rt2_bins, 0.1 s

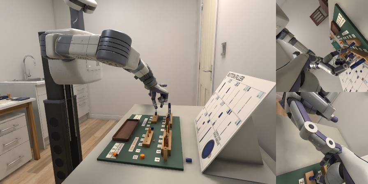R 484 43 873, 0 0 -100, 71 71 0, 12, tips 13 28 124, 15 66 125, 7 44 74, -9 40 66, -21 39 60. L 475 110 975, 76 -65 0, 65 76 0, 96, tips 15 12 123, 23 -106 124, 6 -106 125, -10 -40 66, -21 -39 60. Base. Camera 570 -825 1121, -22 96 -18, 97 22 -3

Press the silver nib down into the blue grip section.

0 128 128 128 128 128 128 217 129 127 128 128 128 128 128 128 128 128 128 128 128 128 128 128 128 128 128 128 128 0 128 128 128 128 128 128 128 128 128 128 128 128 128 128 128 128 128 128
